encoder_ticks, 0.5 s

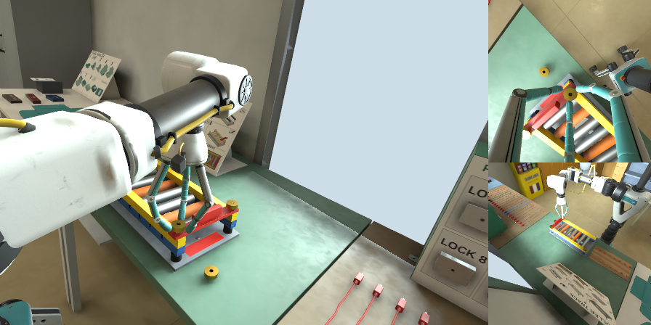R joints 98 82 -81 110 -86 101 93, 427 -394 101, 0 0 -100, -42 91 0, 33, tips 0 -23 200, 20 11 199, -19 11 199. Torso joints 281. Base. Camera 195 -814 453, 62 68 -38, 77 -61 16
3159,2984,1129,3294,1065,3194,3102,33,0,-23,200,20,11,199,-19,11,199,281,0,0,2048

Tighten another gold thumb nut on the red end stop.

3171,2987,1115,3296,1068,3190,2268,35,0,-23,199,21,12,199,-20,11,199,282,0,0,2048
